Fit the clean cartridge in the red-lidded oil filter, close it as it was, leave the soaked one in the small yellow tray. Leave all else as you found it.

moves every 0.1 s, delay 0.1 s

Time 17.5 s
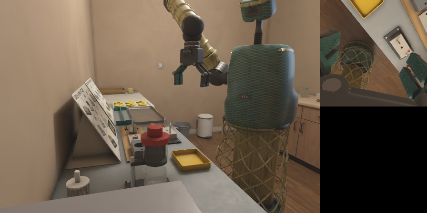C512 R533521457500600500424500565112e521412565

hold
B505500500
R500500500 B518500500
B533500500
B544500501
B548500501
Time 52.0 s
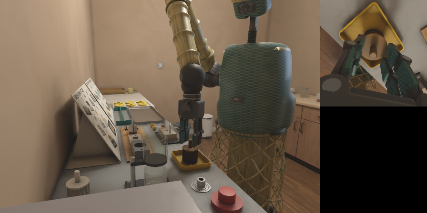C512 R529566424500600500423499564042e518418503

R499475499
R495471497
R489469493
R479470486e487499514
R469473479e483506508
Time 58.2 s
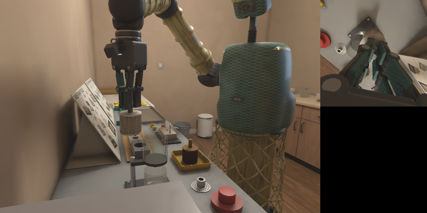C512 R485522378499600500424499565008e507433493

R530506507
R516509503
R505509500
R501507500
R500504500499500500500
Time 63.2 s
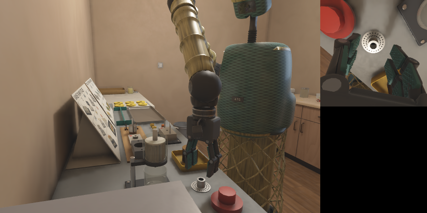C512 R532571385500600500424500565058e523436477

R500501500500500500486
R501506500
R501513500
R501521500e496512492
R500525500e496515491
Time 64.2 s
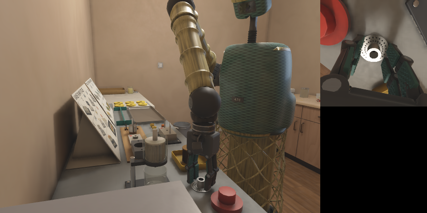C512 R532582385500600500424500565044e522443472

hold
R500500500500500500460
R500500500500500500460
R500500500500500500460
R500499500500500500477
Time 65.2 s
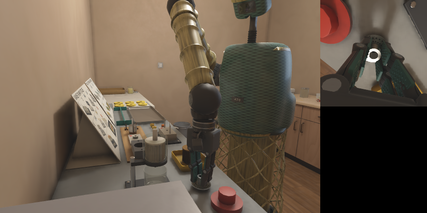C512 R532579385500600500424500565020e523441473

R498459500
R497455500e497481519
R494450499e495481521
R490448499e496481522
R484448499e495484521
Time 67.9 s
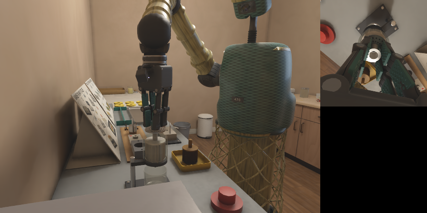C512 R498537382500600500424500565020e509432492

R501515500
R501511500
R500505500
hold
hold
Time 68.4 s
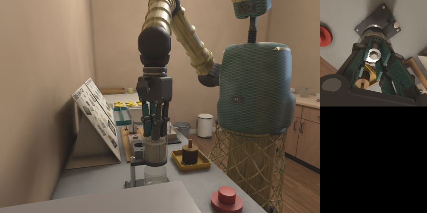C512 R498543382500600500424500565020e509434490

R500502500501500500522
hold
hold
hold
R500497501
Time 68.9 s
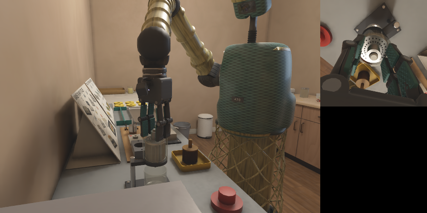C512 R498544382500600500424500565042e509435490

R500491501e498497504
R501483500500500500528e499495506
R501477499
R504475498
R510477496
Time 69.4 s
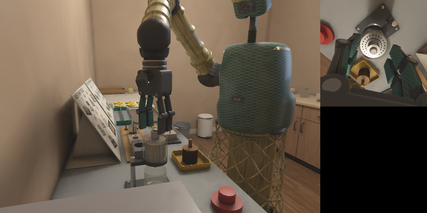C512 R498539382500600500424500565056e509433492

R522484492
R535493487
R546502483e521498484
R551511482e522502481
R549519483e523505478
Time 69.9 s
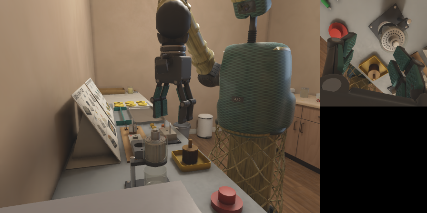C512 R513531377500600500424500565070e517429488

R546525483e522508477
R543530484499500500500e520511476
R539537486e518515476
R533542489e515518476
R526546491e512520477
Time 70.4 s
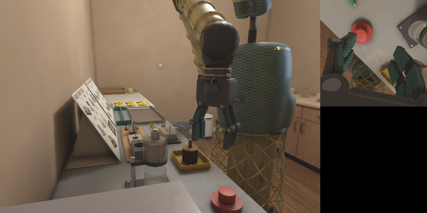C512 R537546368500600500424500565070e529434475

R517544494e507520480
R508536497
R503524500
R501512501
hold
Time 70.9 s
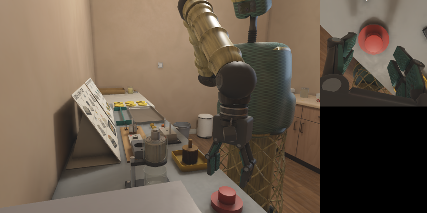C512 R545567365500600500424500565070e533444465

R500500500
hold
hold
R500507500500500500492
R500516500
R500525500
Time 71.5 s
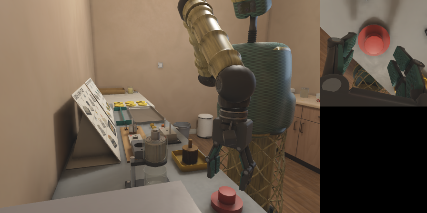C512 R545569365500600500424500565065e533445465

R500529500
R500523500
R500511500
R500503500
hold
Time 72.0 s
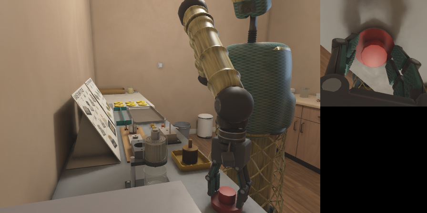C512 R545580365500600500424500565062e533451461

R500500500
hold
R500500500500500500460
R500499500500500500460
R500500500500500500460
R500500500500500500460
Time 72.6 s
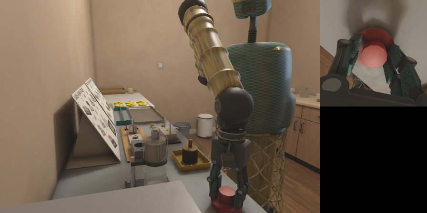C512 R545580365500600500424500565052e533451461

R500499501500500500490
R500494500500500500490e497498503
R500487500500498500490e496495505
R500477500500488500500e492492509
R500468500500476500500e486490513
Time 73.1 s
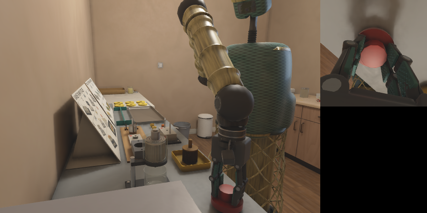C512 R545578365500600500423500564041e532450462

R498460501500461500500e478491517
R495455502500450500500e471494520
R489453504500447500500e467496522
R483453506501447500500e466498523
R477456508501448500500e465501524
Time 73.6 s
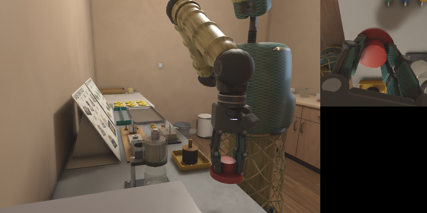C512 R543556366500600500400499494041e520445472

R473461509501449500500e465504524
R468466510500450499500
R465471512500451500500e464511523
R463476514501451500500e463516523
R461480514501451500500e465517522
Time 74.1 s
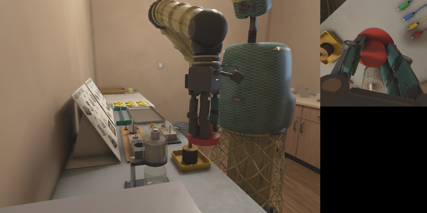C512 R528535371500600499448500415041e501448485

R460484514500452500500e469515522
R460489515500453500500e473515521
R462493515500453500500e475516519
R467500512501452500500e478519515
R475506509501450501500e481520510
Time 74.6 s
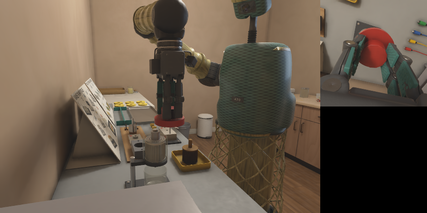C512 R506527379501600500535499406041e484456497

R485513505500449501500e484521506
R494516502500448500500e488521502
R500517500500452500500e489526499
R501514499500462500500e490524499
R500509500500475500500e494515499
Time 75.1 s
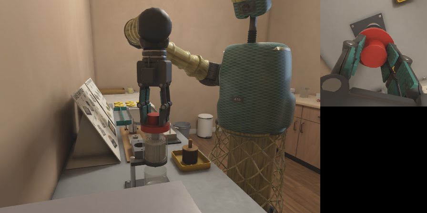C512 R499534382500600500596500473041e476468500

R500504501500488500500
hold
R501500500
hold
hold
hold
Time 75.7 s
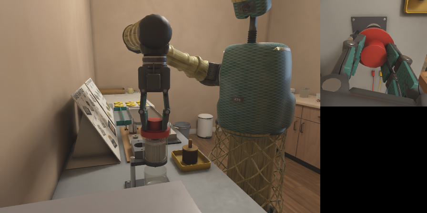C512 R499537382500600500600500496041e474472500

hold
R500501499
R500503499
R500504500
R500504500
R501504500
R501505500
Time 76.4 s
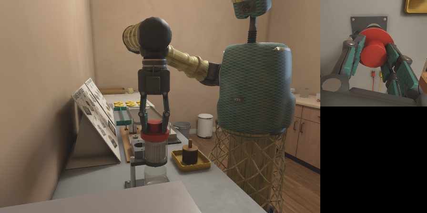C512 R499538382500600500600500496041e474473500

R500505500
R500504500
R501503500
hold
hold
R500502500500522500500e501497500
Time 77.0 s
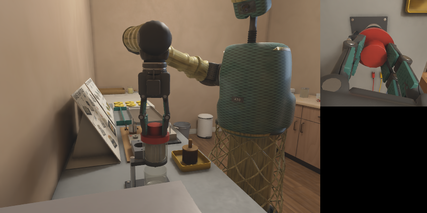C512 R499540382500600500600500496041e474474500

R500502500500544500500
R501502500500552500500e505488500
R501502499500553500500
R501502499500553500500e506488499
R501502499500552500500
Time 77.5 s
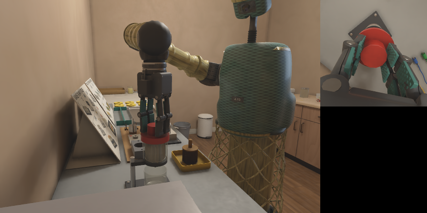C512 R498540382500600500572500431041e476469500

R501502499500552500500e507487499
R501502499500553501500
R501502499500553500500e509486498
R501502499500553500500
R501502499500553501500e510486497
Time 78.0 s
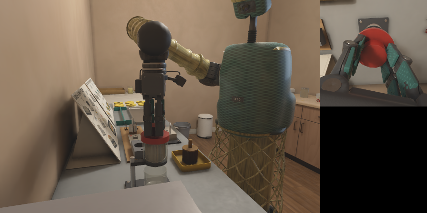C512 R498541382500600500482500402041e480461499

R501501498500554501500
R501501498500555500500
R501501498500555501500e515482496
R501501498500555501500
R501501498500555501500
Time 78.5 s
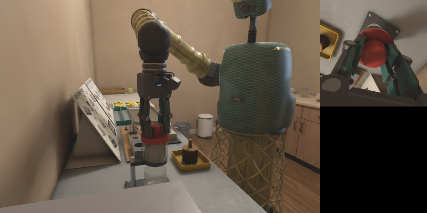C512 R498541382500600500407500464041e486452498

R501501498500555501500e519482494
R501501498500555501500
R501501498500555501500
R501501498500556501500e523482491
R501501497500556501500
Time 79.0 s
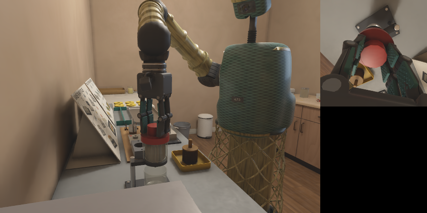C512 R498541382501600500416501554041e497441495

R500501498500555501500
R500501498501555501500e529484489
R501501498501555501500
R501501498501555500500
R501501498501555500500e533488486
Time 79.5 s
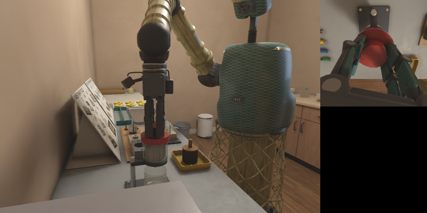C512 R498541382500600500514500599041e511433490

R501501498501555501500
R501501498501555500500e533492485
R501501498501555500500
R501501499501555500500e534496484
R501501498501547500500
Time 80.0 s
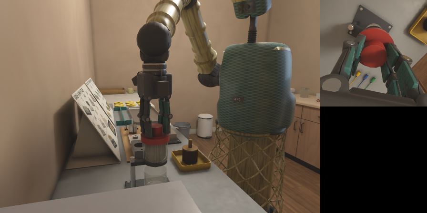C512 R498541382500600499593500538041e529427483

R501501498501533500500
R501501498501518500517
R501501499501507500500
hold
hold
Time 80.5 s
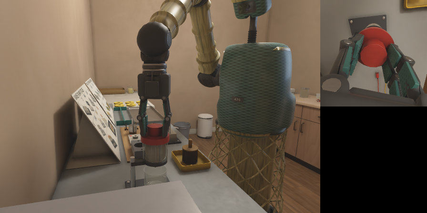C512 R498541381500600500599500485057e539426479

hold
hold
hold
R500500500500478500500e483501507
R500499500500455500500
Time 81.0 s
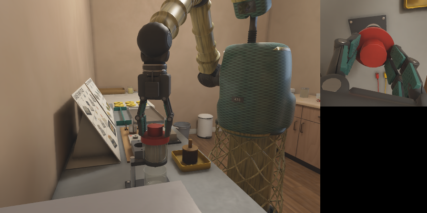C512 R498541381500600500599500489058e539426478

R499499500500447499500
R500500500500447499500e465507514
R501500499500447500500
R500500500500447500500e466510513
R500500501500447499500
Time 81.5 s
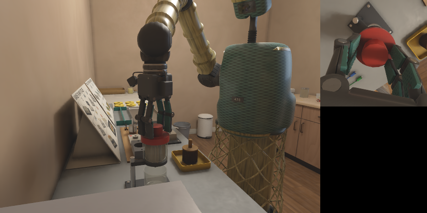C512 R498541381499600500571500571058e522429485

R500500500500447499500
R500500500500447499500e471514511
R501500500500447500500
R500500500500447500500e472517510
R501500500500446500500
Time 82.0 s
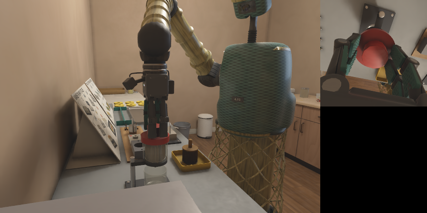C512 R499541381499600500468500595058e506435491

R500500500500447499500
R500500500500447499500e477519507
R500500500500447500500
R500501500500447500500e479520506
R501500500500447500500
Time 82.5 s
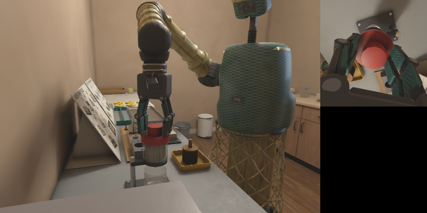C512 R498541381500600500403500523058e493445496

R501500500500447500500e483518505
R501500500500447500500
R500501501500447500500e485519503
R500500500500446500500
R500500500501446500500e488518502
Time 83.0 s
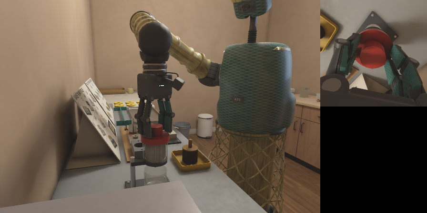C512 R498541382500600500428500430058e484455498

R501500500500447500500
R501501500500447500500e489517502
R500500500500447500500
R500500500500447500500e491517501
R501499500500447500500
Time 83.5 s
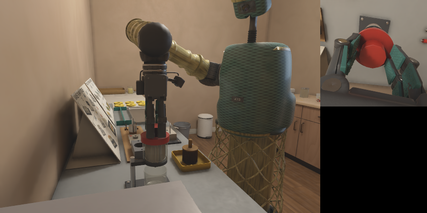C512 R498541381500600500521500402058e478464499

R501500501501447500500e493514501
R501500500501447500500
R500501500500447500500e493515500
R500500500500447500500
R500500501500451500500e494513501
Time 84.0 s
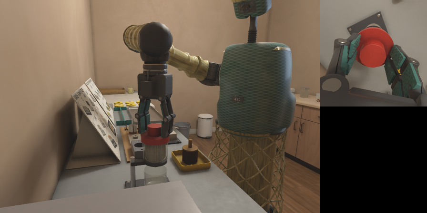C512 R499541382500600500594500465058e475472499

R501500500500469500500
R500500500500488500500
hold
R501500500500500500460
R501500500500501500460
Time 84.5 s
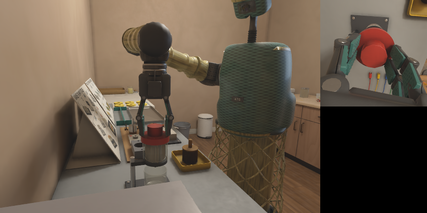C512 R499541382500600500600500503058e473475500

R501500500500501500460
R501500500500500500490
R501500500500502500490
R501500500500520500490
R501500500500541500500e504491500
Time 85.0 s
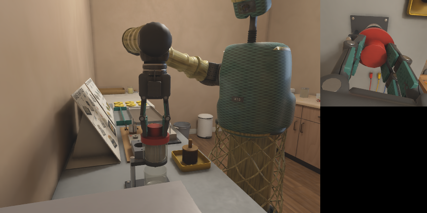C512 R499541382500600500600500501040e473475500

R501500500500550500500
R501500500500552500500e505489500
R501500500500553500500
R501500500500553500500e506488500
R501500500500553500500
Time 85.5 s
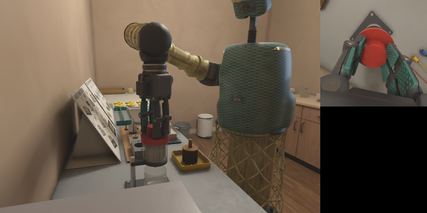C512 R498541382500600500556500417040e476469500

R501500499500553500500e507487499
R501500499500553500500
R501500499499553500500e508485499
R501500499499552500500
R501500499500552500500e511484498
